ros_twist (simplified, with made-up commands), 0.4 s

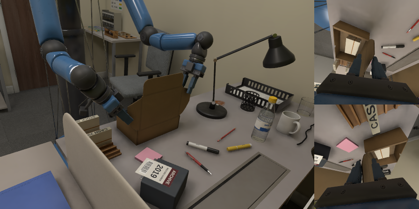R 580 -163 141, 22 60 -76, -94 34 -1, 32. L 626 130 195, 3 -42 -91, 100 8 0, 32. Base. Camera 1100 -624 566, -57 68 -46, 73 67 10

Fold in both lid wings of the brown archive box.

right_twist: {linear: {x: 0.001, y: 0.000, z: -0.001}, angular: {x: 0.00, y: 0.00, z: 0.00}}
right_gripper: {position: 0.000}
left_twist: {linear: {x: -0.001, y: -0.002, z: -0.001}, angular: {x: 0.00, y: 0.00, z: 0.00}}
left_gripper: {position: 0.000}
cmd_vel: {linear: {x: 0.000, y: 0.000}, angular: {z: 0.000}}
